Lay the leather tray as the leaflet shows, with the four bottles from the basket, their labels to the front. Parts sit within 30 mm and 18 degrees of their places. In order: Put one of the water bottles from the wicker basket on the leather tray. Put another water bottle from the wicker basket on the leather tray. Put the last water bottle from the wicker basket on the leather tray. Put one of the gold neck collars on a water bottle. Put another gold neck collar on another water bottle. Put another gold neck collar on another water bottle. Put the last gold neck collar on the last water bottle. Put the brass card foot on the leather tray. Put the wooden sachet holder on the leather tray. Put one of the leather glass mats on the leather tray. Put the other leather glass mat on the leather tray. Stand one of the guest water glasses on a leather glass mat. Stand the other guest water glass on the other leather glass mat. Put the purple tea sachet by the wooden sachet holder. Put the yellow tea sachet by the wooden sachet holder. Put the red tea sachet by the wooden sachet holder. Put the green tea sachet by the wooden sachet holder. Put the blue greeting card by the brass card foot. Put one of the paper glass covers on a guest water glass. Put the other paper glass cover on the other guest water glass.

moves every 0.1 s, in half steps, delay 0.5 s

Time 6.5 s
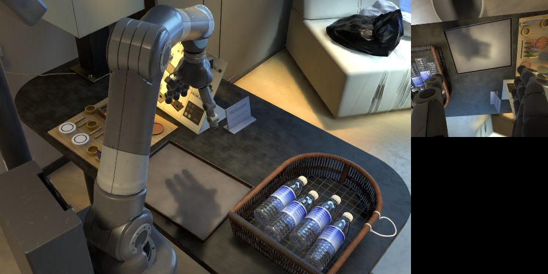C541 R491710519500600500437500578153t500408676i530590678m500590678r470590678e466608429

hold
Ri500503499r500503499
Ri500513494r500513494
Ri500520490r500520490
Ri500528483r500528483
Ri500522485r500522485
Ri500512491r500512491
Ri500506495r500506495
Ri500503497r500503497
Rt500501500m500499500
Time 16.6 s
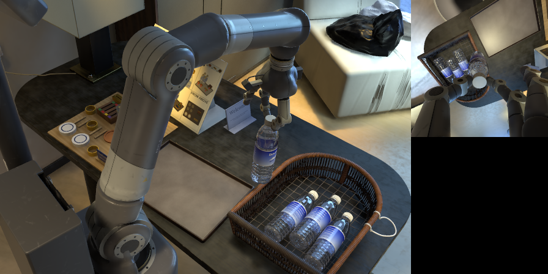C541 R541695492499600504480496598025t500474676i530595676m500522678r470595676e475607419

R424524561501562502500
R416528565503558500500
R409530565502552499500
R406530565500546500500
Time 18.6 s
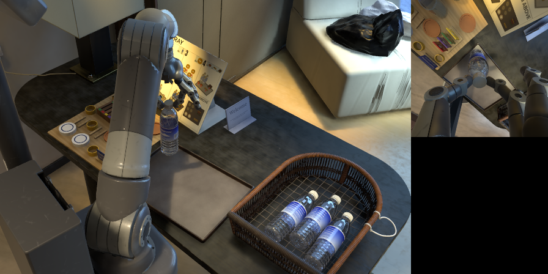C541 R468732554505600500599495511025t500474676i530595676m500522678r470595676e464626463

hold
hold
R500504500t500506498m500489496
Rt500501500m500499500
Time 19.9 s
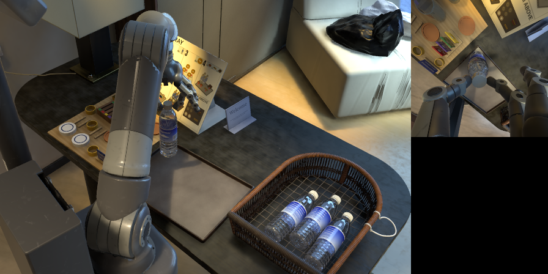C541 R468734555504600500599496509032t500471676i530595676m500526679r470595676e464627464

R570478466500468500500
R594502455500456500500i500503498r500503498
R603518451500450500500i500501499r500501499
R607526448500450500500
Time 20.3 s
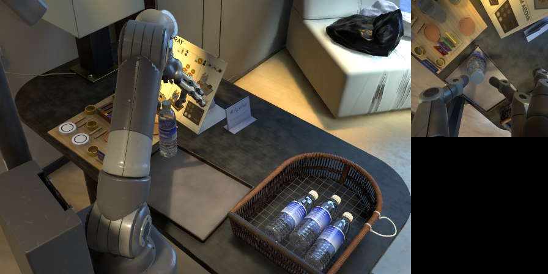C541 R469729555504600500599496510045t500464676i530619662m500532679r470619662e464625462

R607526448500450500500r500500499
R607528448500448500500i500503497r500503497
R608528450500448500500r500505496
R608528450500450500500
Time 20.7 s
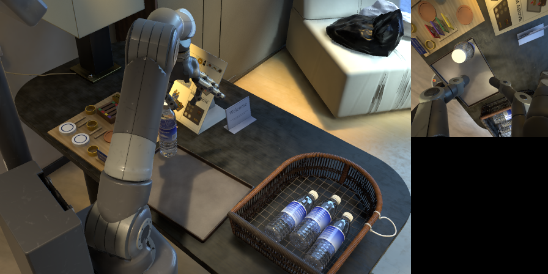C541 R488728546504600502591495540043t500466676i530625657m500532678r470625657e472621454

R607528448499450498500r500503497
R607528448499448498500
R608528450500448500500
R608530450500450500500
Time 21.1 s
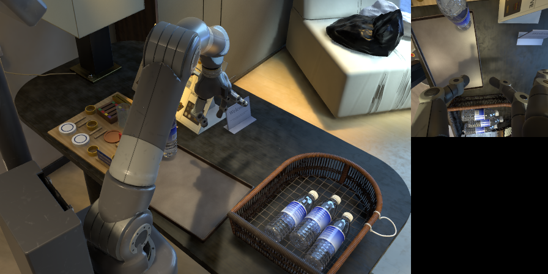C541 R511734535503600504569495572043t500466676i530621660m500532678r470622660e483621448

R607530448500450500500
R608528450500448500500
R606528451500448500500
R607528448500450497500i500504496
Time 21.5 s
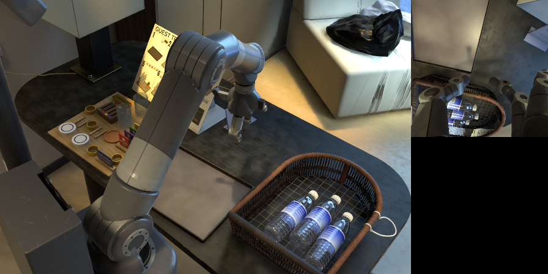C541 R532740525502600504540496592043t500466676i530622660m500532678r470625657e492623444

R607528448500450497500
R606528451500450500500
R606530451500450500500i500503497
R605532452502450499500
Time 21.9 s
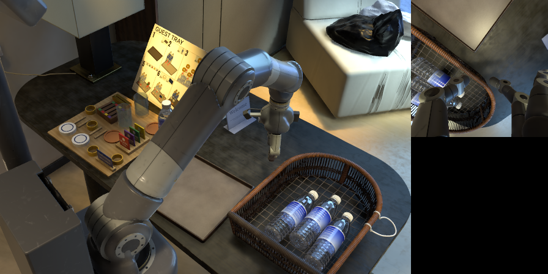C541 R559747512499600504497496600043t500466676i530622660m500532678r470625657e510631437

R600530453502452499500
R587528459500458497500
R572528465500464497500i500503497
R550524477499474498500
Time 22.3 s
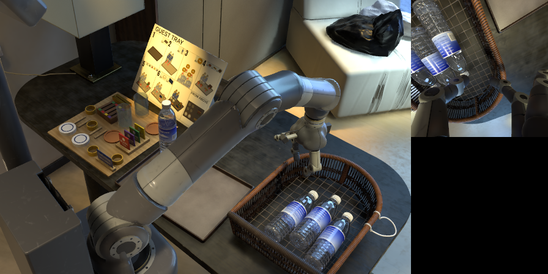C541 R582754501497600504459495591043t500466676i530621660m500532678r470625657e523643432

R532522486499486498500
R514512495499494498500i500503497
R503502498
Ri500503497
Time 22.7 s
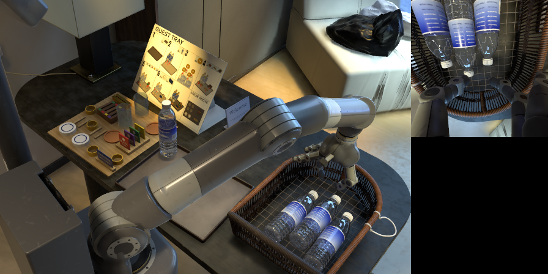C541 R600759492496600504434495575043t500466676i530621660m500532678r470625657e531653430

R500500500502500499500i500503497
Ri500503497
Ri500503497
R498502501
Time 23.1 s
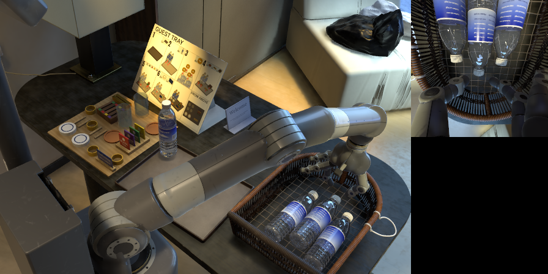C541 R606763489496600503427495568043t500466676i530619662m500532678r470625657e535661430

R500518503
R498538501
R498552501i500506495e513528500
R497556502e514532499
